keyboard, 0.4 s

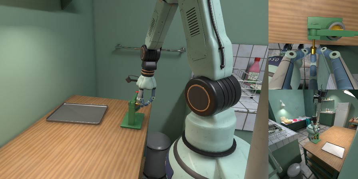R 62 361 757, -5 100 2, 61 2 79, 11, tips 0 -16 147, 14 9 147, -6 4 144. Base. Camera 1324, 1 36 93, 100 -4 0

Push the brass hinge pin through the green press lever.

> a14 w2 x10
